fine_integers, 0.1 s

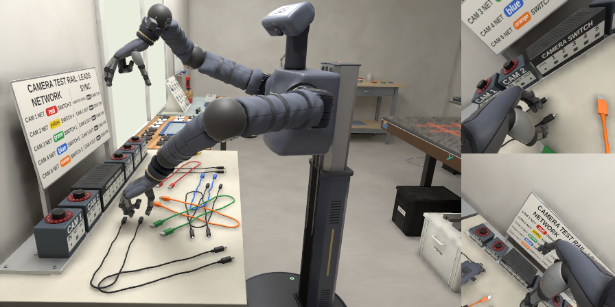R 589 4 425, 0 0 -100, 100 0 0, 96, tips 15 -12 123, 24 105 124, 6 106 125, -10 40 66, -21 39 60. L 570 135 41, -1 -7 -100, -100 10 0, 34, tips 15 -23 124, 24 -71 125, 6 -71 125, -10 -40 67, -22 -39 59. Base. Camera 441 1111 544, -15 -94 -31, -99 15 1
58922,395,42456,-22211,-22214,5,9600,1504,-1229,12299,2369,10537,12435,606,10630,12534,-998,3977,6602,-2139,3889,5969,56984,13481,4089,20736,-22893,699,3350,1507,-2264,12395,2358,-7090,12513,616,-7139,12493,-988,-3991,6659,-2164,-3901,5919,0,0,0

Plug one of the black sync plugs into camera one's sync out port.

58921,438,42448,-22215,-22214,4,9600,1492,-1200,12307,2375,10542,12433,543,10631,12533,-1008,3993,6673,-2062,3908,5953,56911,13370,3169,20886,-22757,704,2795,1507,-2614,12395,2358,-6740,12513,616,-6789,12493,-998,-3983,6638,-2136,-3900,5947,2,0,1
